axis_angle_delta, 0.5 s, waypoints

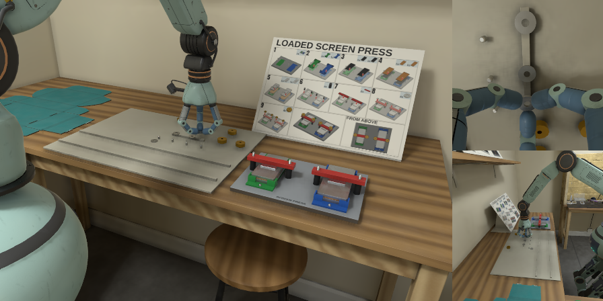R 544 -41 32, 1 0 -100, 86 -52 1, 14, tips 0 -15 132, 12 6 133, -14 8 133. Base. Camera -289 -496 424, 83 37 -42, 42 -91 3

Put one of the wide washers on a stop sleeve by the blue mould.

position: 0.0 0.0 1.5; rotation: 0.16 0.98 -0.11 0.1; gripper: 0.0; thumb: 0.0 0.2 -0.1; index: -0.2 -0.1 -0.1; middle: 0.3 -0.2 -0.2
